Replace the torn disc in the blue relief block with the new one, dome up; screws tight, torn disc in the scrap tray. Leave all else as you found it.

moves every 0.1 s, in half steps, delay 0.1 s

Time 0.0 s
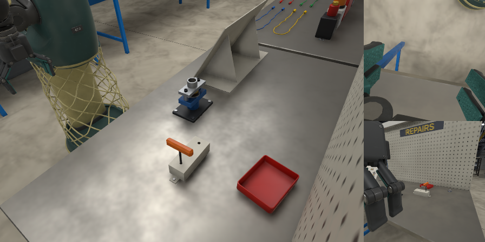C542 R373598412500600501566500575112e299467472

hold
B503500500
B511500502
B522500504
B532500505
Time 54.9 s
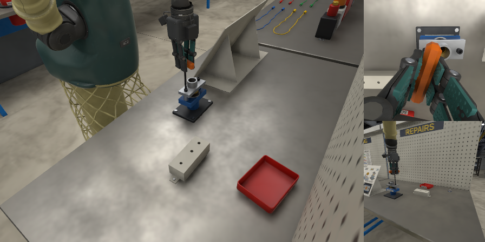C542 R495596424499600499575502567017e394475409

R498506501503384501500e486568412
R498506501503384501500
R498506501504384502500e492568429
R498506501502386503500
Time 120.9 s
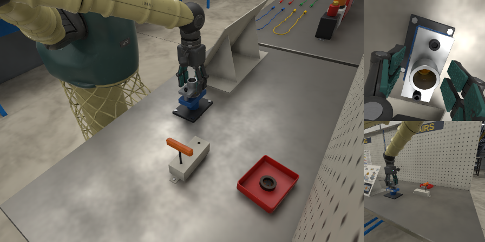C542 R501622433499600500420499560066e407517373

R500462500500498500497
R499446491500494500500e475490497
R496442476500486500486e465498490
R489448436500462500500e443516475
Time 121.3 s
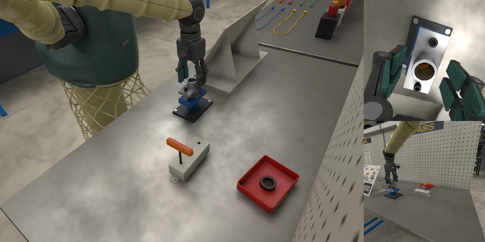C542 R500615432499600500419499558063e404515373

R483460397501438502492e427536461
R479474380501428502500e425550458
R480486374500426500500e432554461
R482494376498424501500e437554465
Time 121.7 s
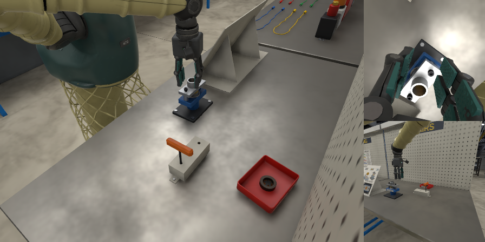C542 R497605413499600501402499522044e390521366

R481500374497422499500e443552470
R479508373497422499500e449550476
R479514373498424501500e455548479
R482526380498428501500e464548481
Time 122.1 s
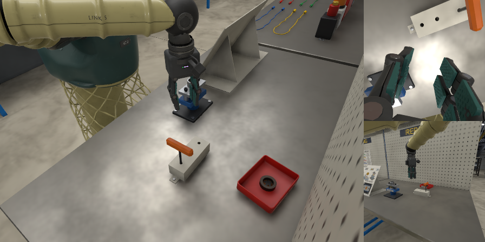C542 R493605385499600501406500465044e377533359

R483536389497432499500e470546484
R486534416497448499500
R490524444498466501500
R497510473498482501500
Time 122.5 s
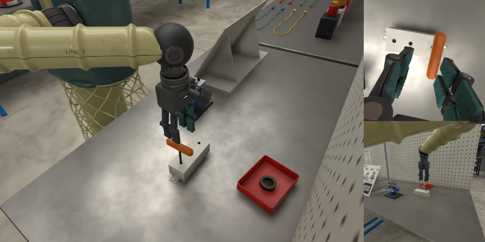C542 R490612362499600502433501426044e370542355

hold
R501500502
hold
R500502500
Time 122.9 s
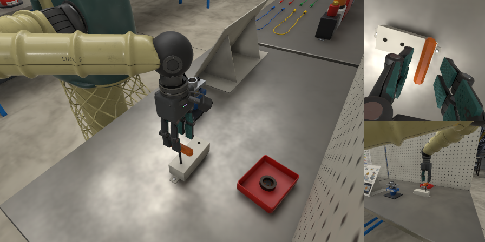C542 R489613359499600501439500420044e370543355

R501514502
R501528504
R499540503
R500544500
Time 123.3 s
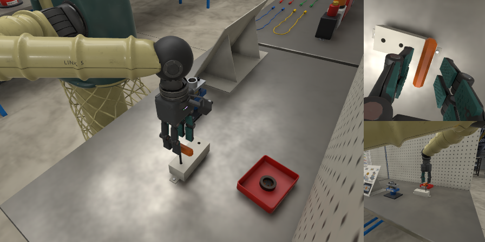C542 R489616359499600501439500421044e370544355

R500534500
R501522502e500514496
hold
hold
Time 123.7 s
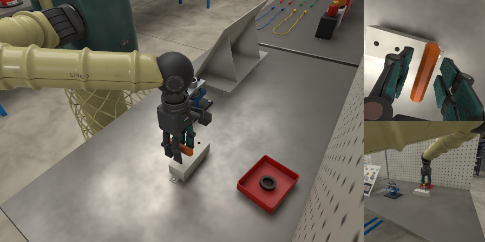C542 R489624359499600501439500421044e371547354

R501498502
R501500502500500500460
R501500502500500500460
R501500502500500500460
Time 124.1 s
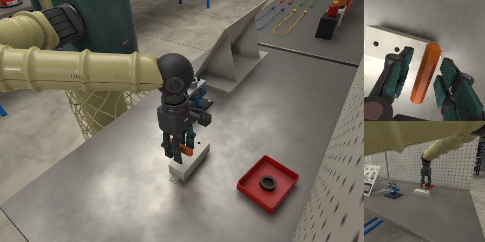C542 R489624359499600501439500421040e371547354

hold
hold
hold
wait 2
R498488501
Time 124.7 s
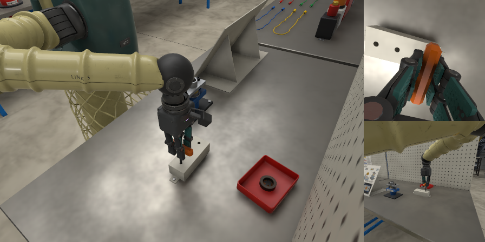C542 R489625359499600501439500421016e371547354

R498474501
R501454502
R502438506500498500500
R504432524500494500500e500478507
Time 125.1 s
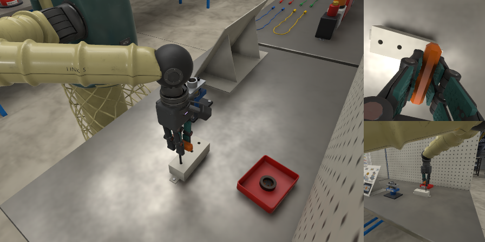C542 R489618359499600501439500420016e370545354

R505436549500488500500e504480507
R507444581500480500500e511472510
R510450608500474500500e521470510
R511456624501472502500e529468512
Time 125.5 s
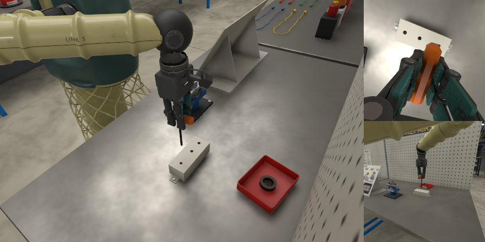C542 R490605372499600501449500414016e371540356

R512458626501470502500e535466513
R512458626501470502500e540464514
R511458627501470502500e544464517
R511460627503470501500
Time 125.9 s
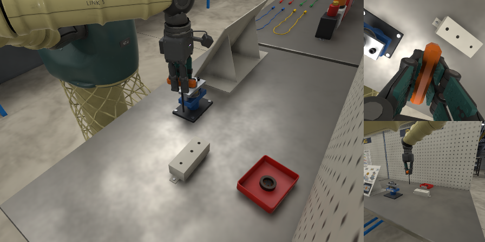C542 R493595398499600500469499405016e378532359

R513466623502470499500
R509488599502476499500
R506508572503482501500e539494508
R504518536503490501500
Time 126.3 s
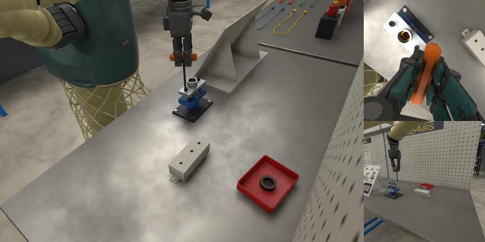C542 R494590422499600500488500401016e388524364

R502518511
R501512502
hold
hold
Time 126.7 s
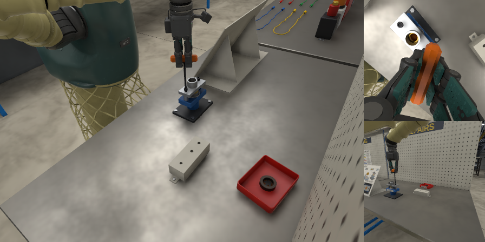C542 R495593425499600501491501400016e391525364

hold
R498502501
R498504501
R500510500
R501514502
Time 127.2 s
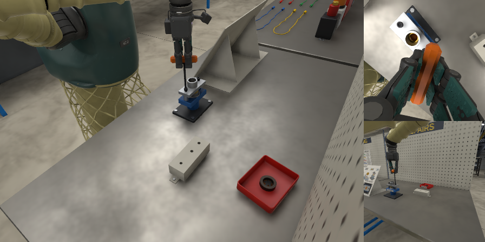C542 R495594425499600501491501400016e391525364

R501510502
hold
hold
R500504500500530500500
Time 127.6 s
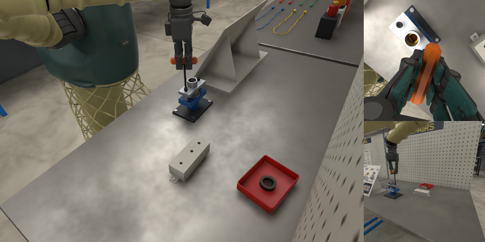C542 R495595425499600500491500400016e392526364

R500504500500564500500e497484507
R499504503500588500500
R499506503500598500500e498470516
R499506503501606502500
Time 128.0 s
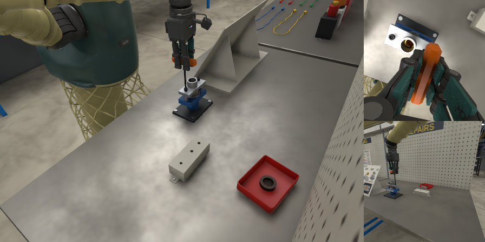C542 R495595425499600501444500417016e391522365

R501504502501610502500e498468518
R501506502501612502500
R499504503501612502500
R499504503503610501500e495460525
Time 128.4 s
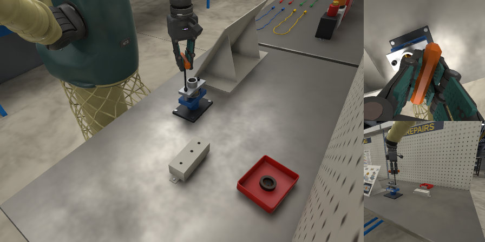C542 R495595425499600501401499483016e390514370

R499506503500610500500e497462525
R501506502501612502500
R501504502503610501500e500454533
R501504502500610500500e500454536
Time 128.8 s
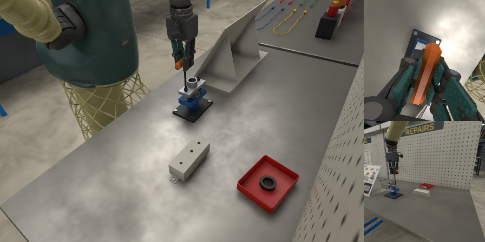C542 R495595424499600501421499561016e389504376

R501504502500610500500
R501504502500612500500e503446548
R502504499500614500500
R502504499500616500500e509440561
